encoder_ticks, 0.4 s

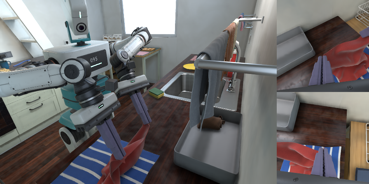R joints 111 58 -101 95 -92 77 -144, 574 -328 1086, 40 1 -92, 3 -100 0, 2. L joints 112 -5 -104 79 -103 62 -110, 561 -154 1086, 59 -23 -78, -37 -93 0, 2. Torso joints 398. Base. Camera 823 -566 1444, -52 73 -44, 83 55 -6
3315,2706,902,3127,1004,2925,408,2,3318,1991,870,2948,881,2755,797,2,398,0,0,2048

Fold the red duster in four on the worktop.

3384,2697,914,3155,1028,2969,429,0,3373,2038,911,2990,922,2793,775,0,398,0,0,2048
